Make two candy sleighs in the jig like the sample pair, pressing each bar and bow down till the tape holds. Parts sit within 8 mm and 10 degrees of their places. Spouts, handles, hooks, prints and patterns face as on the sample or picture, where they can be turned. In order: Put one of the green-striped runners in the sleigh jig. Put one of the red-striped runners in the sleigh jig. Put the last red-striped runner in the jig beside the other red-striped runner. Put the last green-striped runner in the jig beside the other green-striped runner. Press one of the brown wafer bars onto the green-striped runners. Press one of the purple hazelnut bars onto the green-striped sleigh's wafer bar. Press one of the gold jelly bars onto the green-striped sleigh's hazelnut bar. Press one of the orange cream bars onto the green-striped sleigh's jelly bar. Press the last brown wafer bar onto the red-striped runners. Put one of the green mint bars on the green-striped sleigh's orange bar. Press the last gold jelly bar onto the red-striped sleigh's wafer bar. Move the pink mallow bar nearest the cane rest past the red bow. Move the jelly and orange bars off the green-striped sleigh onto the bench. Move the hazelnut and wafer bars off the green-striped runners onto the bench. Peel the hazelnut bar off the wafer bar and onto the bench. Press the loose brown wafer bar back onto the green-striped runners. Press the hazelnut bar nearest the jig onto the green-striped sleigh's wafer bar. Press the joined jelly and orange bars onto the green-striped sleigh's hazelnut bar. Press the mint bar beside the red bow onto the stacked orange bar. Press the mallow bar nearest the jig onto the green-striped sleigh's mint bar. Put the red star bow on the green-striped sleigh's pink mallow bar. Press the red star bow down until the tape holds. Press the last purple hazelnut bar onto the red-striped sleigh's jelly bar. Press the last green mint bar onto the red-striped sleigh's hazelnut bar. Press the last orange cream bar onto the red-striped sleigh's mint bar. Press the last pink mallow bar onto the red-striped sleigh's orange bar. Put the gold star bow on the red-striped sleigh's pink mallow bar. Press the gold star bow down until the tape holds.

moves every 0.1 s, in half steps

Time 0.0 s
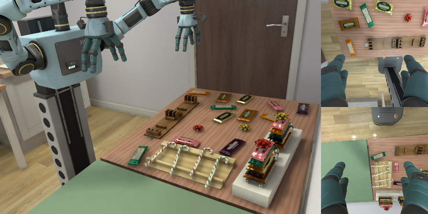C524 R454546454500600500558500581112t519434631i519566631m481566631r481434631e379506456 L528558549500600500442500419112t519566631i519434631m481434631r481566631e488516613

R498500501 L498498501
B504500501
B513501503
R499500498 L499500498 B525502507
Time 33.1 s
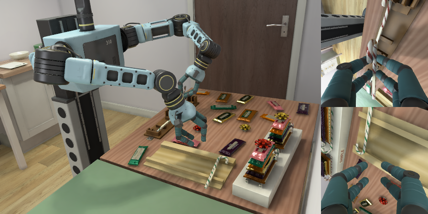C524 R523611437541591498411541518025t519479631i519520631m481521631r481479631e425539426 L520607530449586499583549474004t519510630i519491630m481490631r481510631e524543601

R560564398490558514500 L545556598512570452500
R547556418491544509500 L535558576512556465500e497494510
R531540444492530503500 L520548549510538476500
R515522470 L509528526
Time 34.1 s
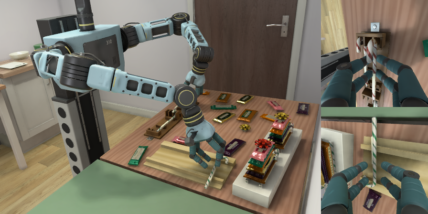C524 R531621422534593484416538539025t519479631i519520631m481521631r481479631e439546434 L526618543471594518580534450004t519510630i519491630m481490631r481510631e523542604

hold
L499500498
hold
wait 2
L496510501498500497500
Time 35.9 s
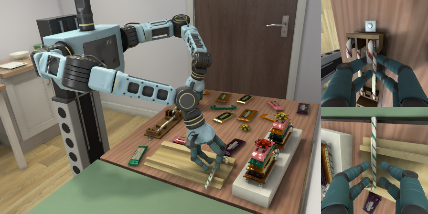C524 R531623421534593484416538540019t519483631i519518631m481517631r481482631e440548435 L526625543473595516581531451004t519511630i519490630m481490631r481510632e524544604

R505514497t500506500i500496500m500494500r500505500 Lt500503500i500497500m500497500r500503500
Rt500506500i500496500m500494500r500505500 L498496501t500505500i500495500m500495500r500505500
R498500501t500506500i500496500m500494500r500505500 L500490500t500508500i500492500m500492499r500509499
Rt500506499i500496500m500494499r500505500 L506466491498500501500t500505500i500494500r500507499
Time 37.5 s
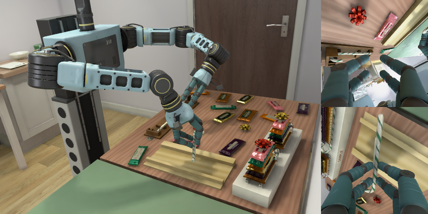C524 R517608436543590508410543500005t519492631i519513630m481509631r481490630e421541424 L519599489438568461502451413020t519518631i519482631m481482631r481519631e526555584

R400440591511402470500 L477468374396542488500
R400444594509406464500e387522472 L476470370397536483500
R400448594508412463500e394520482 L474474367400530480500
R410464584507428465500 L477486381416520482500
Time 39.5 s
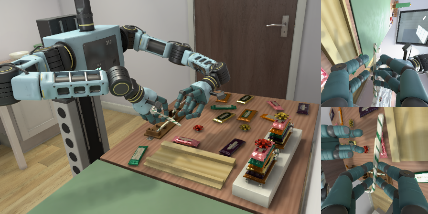C524 R493597460548574546446567450005t519492630i519513630m481509631r481490630e392547418 L513594457431534436475406476020t519518631i519482631m481482631r481519631e518570562

hold
hold
L485504489499502498500
L470510475500504497500
L460516467
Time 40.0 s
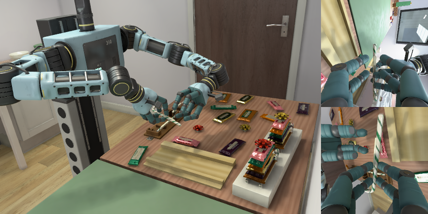C524 R493597460548574546446567450005t519492630i519513630m481509631r481490630e392547418 L510595455431535437474406477020t519518631i519482631m481482631r481519631e517571560

L464516469
L474510481
L487504492
hold
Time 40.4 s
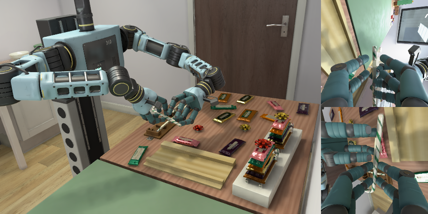C524 R493597460548574546446567450005t519492630i519513630m481509631r481490630e392547418 L506597451431535437474406476020t519518631i519482631m481482631r481519631e515571557

hold
hold
L497500502t500494500i500504501m500505500r500495500
L496500501
Lt500494500i500504500r500495500
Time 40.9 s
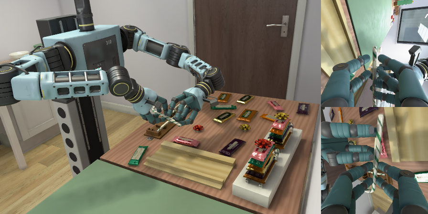C524 R493597460548574546446567450005t519492630i519513630m481509631r481490630e392547418 L506597451431535437474406476013t519513631i519485631m481485631r481515631e515571557

Lt500494500i500505500m500505500r500495500
Lt500494500i500506500m500505500r500495500
Rt500507497i500487494m500486493 Lt500494500m500505500r500495500
Lt500495500i500505500m500505500r500495500
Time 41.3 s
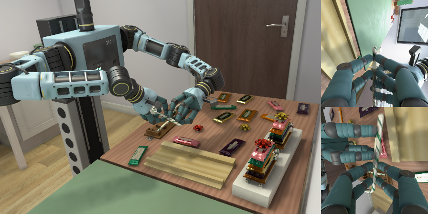C524 R493597460548574546446567450005t519492631i519513630m481509631r481490630e392547418 L506597451431535437474406476000t519507631i519490631m481490631r481511631e515572556

Li500506500m500505500r500494500
Rt500503499i500493498m500493497r500506498 Lt500498499i500502499m500502499r500498499
Rt499500500i500500501m500501500r500501500 Lt500496498i500506497m500506497r500493497
R500498503499500498500t500498500i500502500m500502500r500498500 Li500505497m500505497r500494497
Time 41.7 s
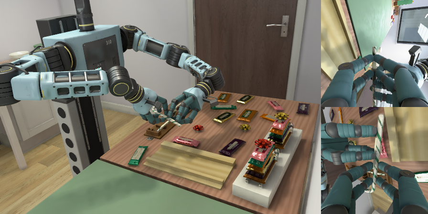C524 R493597460549574546446567450007t518491631i519514631m481511631r481489631e392547418 L506597451431535437474406476000t519505631i519492631m481491631r481509631e515571556

Rt500496500i500504500m500504500r500496500
Rt500490500i500507499m500509500r500492500 Li500504498r500496498
Ri500508499m500508500r500492500 Li500505498m500503499r500497498
Rt500494500i500505500r500495500
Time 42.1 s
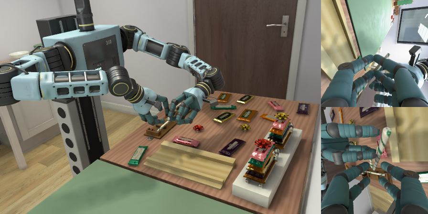C524 R493597460549574546446567449023t518482631i519521631m481518631r481482631e392547418 L506597451431535437474406476000t519505631i519492631m481493630r481507630e515572556

Ri500499500 Lr500497499
R492488496
R477466482 Li500504498
R467452467489500513500 L493502515499502491500
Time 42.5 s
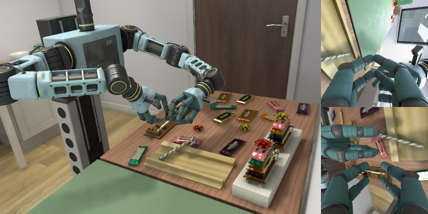C524 R492594458549574546446567449022t518481631i519519631m481519631r481481631e390547418 L506597451431535437474406476000t519505631i519492631m481493630r481507630e515572556

R464454452469500532500 L483508534499508474500
R467464447448500554500 L472516557498516452500t500498499
R475476444433500568500 L464522577497526431500e538458571
R481488450433500568500 L458526586499536420500
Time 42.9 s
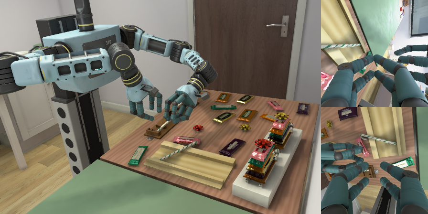C524 R486589448524594523431533435021t518481631i519519631m481519631r481481631e395540419 L501600460438553443446418482000t519505631i519492631m481493630r481507630e520569565

R484500457440502557500 L457528587502546413500
R488506469456502541500 L456528583506552412500
R492504481 L456526580510558414500
R494502492488500511500 L458526579515562418500
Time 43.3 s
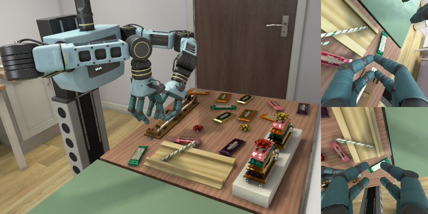C524 R483590443502600501427503432021t518481631i519519631m481519631r481481631e408533421 L496605472454578457414449498000t519505631i519492631m481493630r481507630e524558572

L458528579522566423500
L458530579525568428500
L456534583530570432500
L459536581530566442500
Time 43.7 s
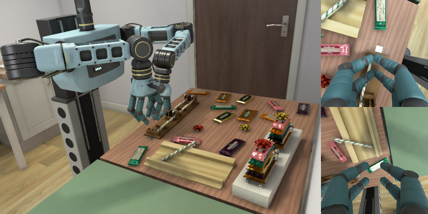C524 R483590442501600500427500432021t518481631i519519631m481519631r481481631e409533422 L488612488484597483407490534000t519505631i519492631m481493630r481507630e524548569

L465536569528554456500
R500498503 L477528551521538471500
L486518529
L495506513507508493500
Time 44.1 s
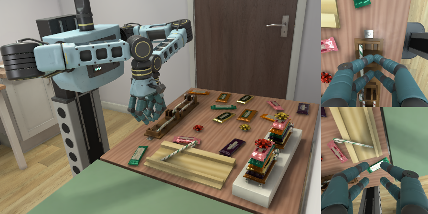C524 R483590442501600500427500432021t518481631i519519631m481519631r481481631e409533422 L485616496498600495415501553000t519505631i519492631m481493630r481507630e522545564

hold
hold
Li500503499
R500502503500504500500m500499499
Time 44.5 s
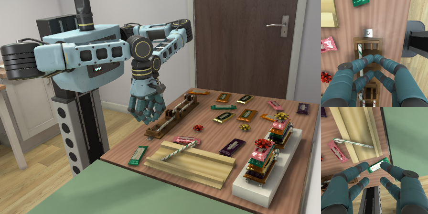C524 R483590443501600500427500432021t518481631i519519631m481519631r481481631e409533422 L485616496499600497415501553000t519505631i519492631m481493630r481507630e522545563

R507514503502520499500t500503499i500495499m500494498r500505499
R514530502500540497500t500502500i500497500m500497499r500503500e512500504 Li500503498
R521546502502566496500i500496499m500495499r500504499 Le499494498
R526556501504586495500t500501501i500500501m500500501r500500501
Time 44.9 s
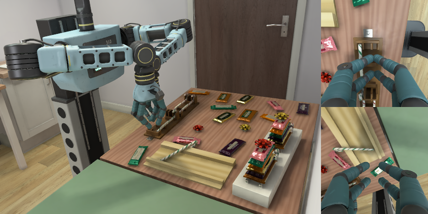C524 R486595442502600500412502452016t518483631i519516630m481515630r481484630e411533422 L485617496499600497415501553000t519505631i519491630m481493630r481507630e522545563

R527558503505596494500t500502499i500497499m500497499r500504499
R527556503507600493500t500499500i500502501m500502501r500499501
R524554503508602494500t500500501i500501500 Li500504499
R524552503510602493500t500499501m500502501
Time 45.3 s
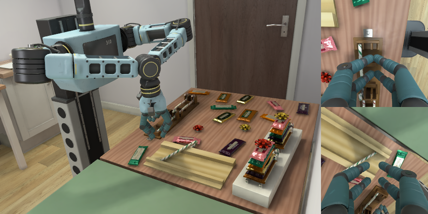C524 R490605443506600502400506508017t518483631i519516631m481516631r481484631e414536422 L485616496499600497415501553000t519505631i519491630m481493630r481507630e521544563

R524554503511602495500
R524554503511602495500
R525558504512602496500e523518505
R527558503512600496500e527518507
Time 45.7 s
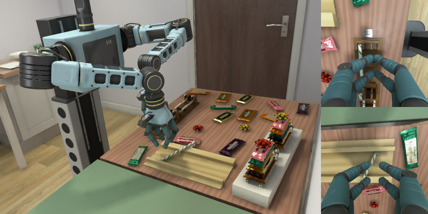C524 R495615443510599504422505562017t518483631i519516631m481516631r481484631e417540422 L485616496499600497415501553000t519505631i519491631m481493630r481507630e521544563

R524554503512586496500e525516507
R518546502510568497500
R511530502506542498500
hold
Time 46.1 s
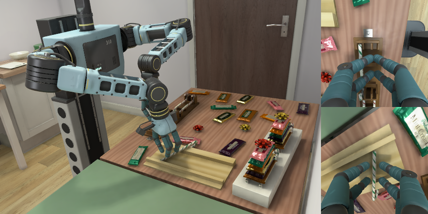C524 R498622443513599505450502587017t518483631i519516631m481516631r481484631e420542423 L485616496499600497415501553000t519505631i519491631m481493630r481507630e521544563

hold
hold
hold
R500502503t500498500i500502501m500502500r500498500 Lt500499499
R501506502
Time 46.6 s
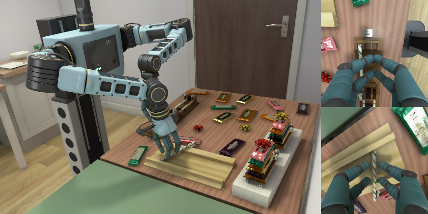C524 R498622443513599505451502587017t518483631i519517631m481517631r481483631e420543423 L485616496499600497415501553000t519505631i519492631m481493630r481507630e521544563

R501512502
R501516502i500501500
R501518502
R501516502 Lt500498499
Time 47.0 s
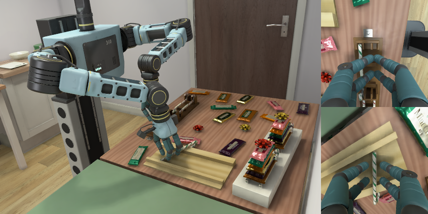C524 R499625443513599505451502587021t518481631i519518631m481518631r481482631e421544424 L485616496499600497415501553000t519505631i519492631m481493630r481507630e521544563

hold
R500504503
hold
hold
Rt500506500i500495500m500495500r500505500 Lt500500499i500501499m500501499r500499499
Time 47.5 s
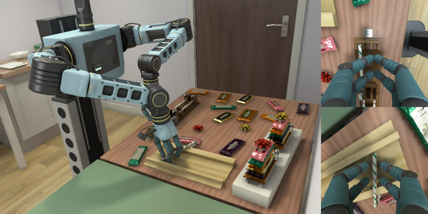C524 R499626443513599505451502587020t518481631i519518631m481518631r481482631e422544424 L485616496499600497415501553000t519505630i519492631m481493630r481507630e521544563

Lt500510501i500492501m500493501r500508501
Ri500495500m500495500r500505500 Lt500519501i500483501m500483501r500517501
Rt500506500i500495500m500495500r500506500 Lt500521501i500481501m500481501r500519501
Rt500506500i500495500m500495500r500505500
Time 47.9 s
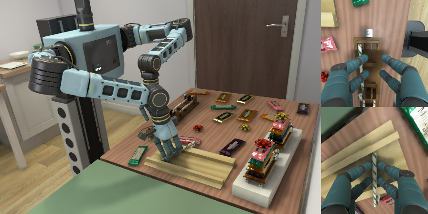C524 R499626443513599505451502587009t518488631i519513631m481513631r481487631e422544424 L485616496499600497415501553025t519521632i519480632m481481631r481519631e521544563

Rt500506500i500495500m500495500r500505500
Rt500501500i500499500m500495500r500506500
Rt500503498i500495498m500496498r500505498
Rt500507496i500490495m500491495r500510495 Lt500499500i500501500
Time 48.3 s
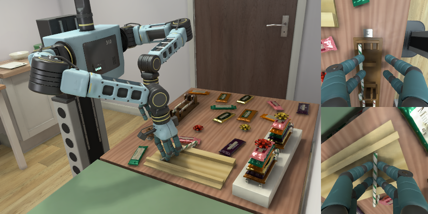C524 R499626443513599505451502587005t518491631i519512631m481511632r481490632e422544424 L485616496499600497415501553039t519528631i519472632m481473631r481526631e521544563

Rt500510495i500485493m500487493r500513493
R498496501t500509496i500486494 L500496500494492502500
R498488501 L503488493481476504500
R496470505504500499500 L507480485466454507500
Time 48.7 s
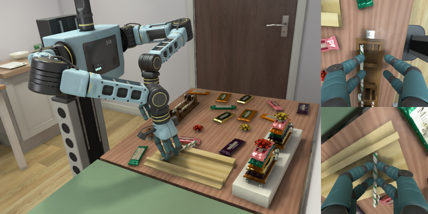C524 R499626443513599505451502587003t518492631i519511631m481510631r481491631e422544424 L485616495498600493413502549037t519527631i519473632m481473631r481526631e522544564

R490446510510502500500 L509472481452434512500
R476426522528512505500 L509470479443422521500
R458416535557524511500 L509470479438416530500
R445418544583534520500 L511472475437418540500
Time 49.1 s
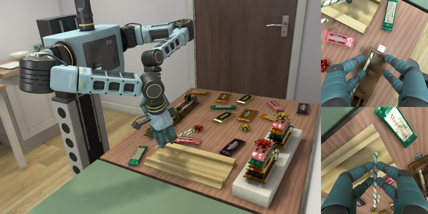C524 R495614447512597523459484590003t518492631i519511631m481510631r481491631e416542422 L487611490497591459400498503037t519527631i519473632m481473631r481527631e525546576

R440424547600538527500 L516474467436422548500
R439428548605538533500 L519476462438426554500
R438432551605534541500 L523476457437432560500
R438440551595528543500 L523478459436438565500
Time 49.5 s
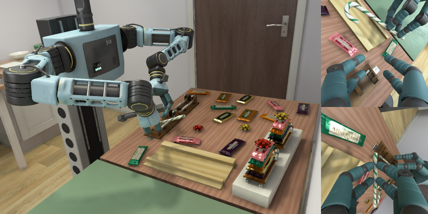C524 R484602456506570571485430570003t518492631i519511631m481510631r481491631e406548419 L491606482496570428413462469037t519527631i519473632m481473631r481527631e526557589

R443458548577518539500 L518478467435444571500
R458474537554510528500 L512480479437450577500
R475488523530504515500 L503480490436458580500e423646572
R488494511515502507500 L499480498437464584500e394662568
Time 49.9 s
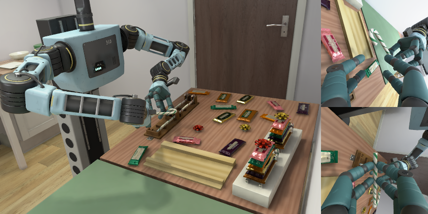C524 R478597462503547588500412547003t518492631i519511631m481510631r481491631e402553418 L492601478494538408449419470037t519527631i519473632m481473631r481527631e519577600

L498482497437472587500e366666554
L505486494442478581500e366642532
L511492487452486566500e388604508
L512498486465490547500
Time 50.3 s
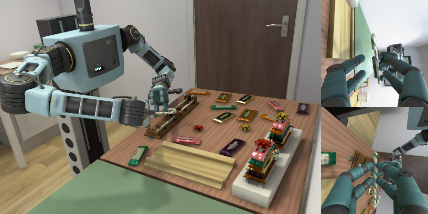C524 R478597462503546589501411546003t518492631i519511631m481510631r481491631e402553418 L492598476495506400492400495037t519527631i519473632m481473631r481527631e500600607

L509502491480494527500
R500500503
hold
hold
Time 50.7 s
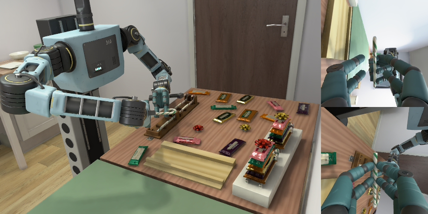C524 R478597462503546589501411546003t518492631i519511631m481510631r481491631e402553418 L493598475497499400500400501037t519527631i519473632m481473631r481527631e494604606

hold
Rt500507497
hold
L497498500
L497500500
hold
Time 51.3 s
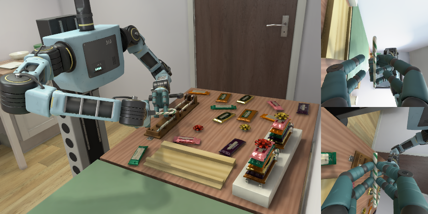C524 R478597462503546589501411546003t518492631i519511631m481510631r481491631e402553418 L493598475497500400500400500037t519527631i519473632m481473631r481527631e494605606

L498500501
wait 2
L500498483498502501500t500494500i500506500m500505500r500494500
L499496464
L499496454t500494500i500506500m500505500e500516448
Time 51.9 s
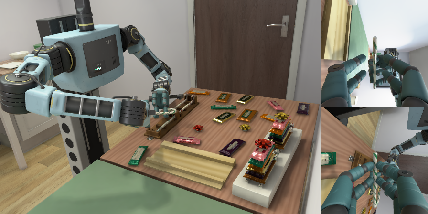C524 R478597462503546589501411546003t518492631i519511631m481510631r481491631e402553418 L493598472496499400501400501030t519523631i519477632m481476631r481523631e495605603

L498496455t500494500i500506500m500505500r500494500e490518451
L498498470t500494500i500506500m500505500r500494500e487516465
L498498484t500494500i500506500m500505500r500494500
Lt500494500i500506500m500505500r500494500
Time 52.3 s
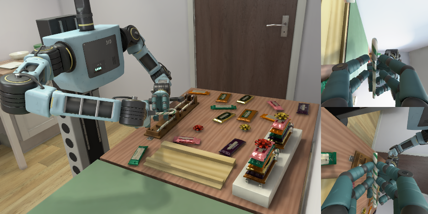C524 R478597462503546589501411546003t518492631i519511631m481510631r481491631e402553418 L493598466496499400501400501017t519516631i519483632m481481631r481517631e493608597

Lt500494500i500506500m500505500r500494500
Lt500494500i500506500m500505500r500494500
Lt500494500i500506500m500505500r500494500
Lt500498500i500506500m500505500r500494500
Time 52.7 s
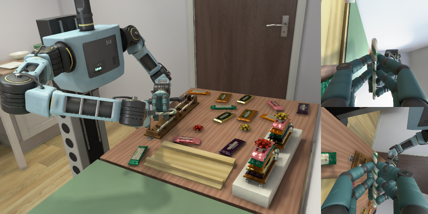C524 R478597462503546589501411546003t518492631i519511631m481510631r481491631e402553418 L493598466496499400501400501006t519510632i519488632m481487631r481511631e493608597

Lt500500499i500501499m500505500r500499499
Lm500505500r500500499
Lt500494498i500508497m500504498r500493497
Rt500503498i500493497m500494497r500506497 L498498501498500501500t500490497i500513495m500508496r500488495
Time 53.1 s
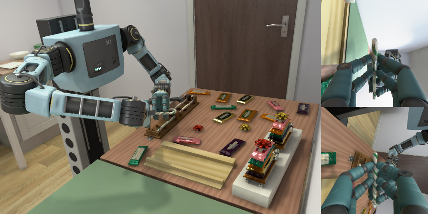C524 R478597462503546589501411546003t518492631i519511631m481510630r481491631e402553418 L493598466496499400501400501004t519510631i519489632m481490631r481510631e493608597

Rt500499500i500499500m500499500r500499500 Lt500488496i500516493m500512494r500483493
Rt500498500i500502500m500502500r500498500 Li500516493r500485494
Rt500496500i500504500m500504500r500496500
Rt500491500i500509500m500509500r500492500 Lm500513494r500487494
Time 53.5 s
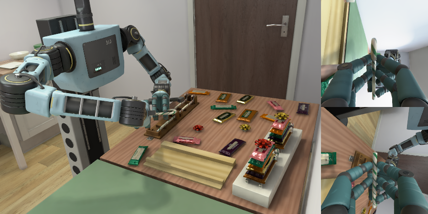C524 R478597462503546589501411546009t518488631i519513631m481512631r481487631e402553418 L493598466496498400501400502002t519508631i519490632m481490631r481508631e493608597

Rt500491500m500509500r500491500
Rt500494500i500505500m500505500r500494500
hold
R499492488
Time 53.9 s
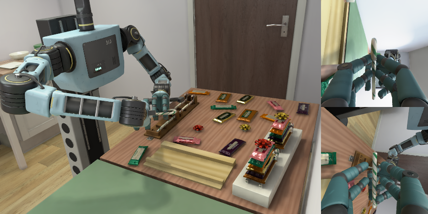C524 R478597462503546589501411546022t518481631i519519631m481519631r481481631e402553418 L493598465496498400501400502002t519508631i519490632m481490631r481508631e493608597

R499478464
R499468457486500500500 L499502513509500506500
R499462474464500501500e492456499 L499510533526498516500e499498508
R497466500440500501500 L499516554547496528500e486502529
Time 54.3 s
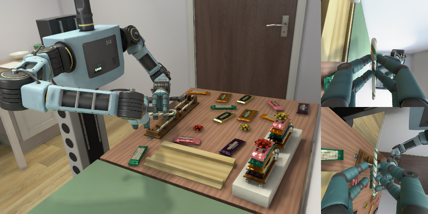C524 R478593456503552586501414552022t518481631i519519631m481519631r481480631e401550418 L493599467496503400504400496002t519508631i519490632m481490631r481508631e493608598

R498472518422500501500 L499520574566492541500e489500525
R499478526415500501500 L501522578581486548500e503496500
R500484527414500500500 L509526567588478551500e525492463
R501488526414500500500 L511524563591470548500
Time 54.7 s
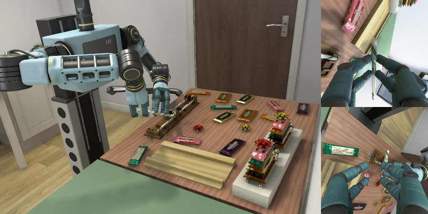C524 R477590459501588548503452588022t518481631i519519631m481519631r481480631e401539419 L493604480497548412533418453002t519508631i519490632m481490631r481508631e492608600

R501492526414500500500 L506524567593464544500
R500494524421500500500 L496524577593458542500
R499496523434500500500 L489524584593454534500e554462420
R498500518454500501500 L488526587593450527500e571440430
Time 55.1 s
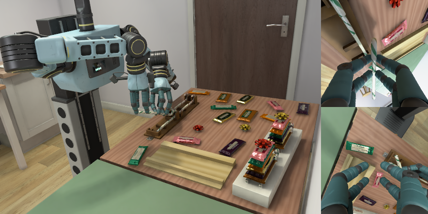C524 R478590462501600507503493600022t518481631i519519631m481519631r481480631e409529423 L493610493498585448562460432002t519508631i519490632m481490631r481508631e499605587

L494532585594446522500e581420438
L498534577585448513500e572418449
L502534565572454508500e557430462
R498498501 L502528548551468503500e537448476
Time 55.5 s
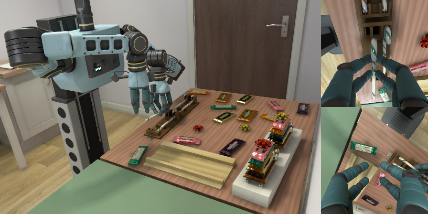C524 R478590462500600500503500600022t518481631i519519631m481519631r481480631e412526425 L493616506500600491582495443002t519508631i519490632m481490631r481508631e510593579

L501516529530482501500
hold
hold
hold
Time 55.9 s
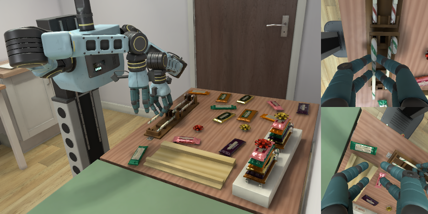C524 R478590463500600500503500600022t518481631i519519631m481519631r481480631e412526425 L493617509500600500585500447002t519508631i519490632m481490631r481508631e513589577

hold
L501516502498500501500e507494510
L502530503497500502500e511488519
L502538503e512486521
L501536504t500491496m500514493r500488494e510488517
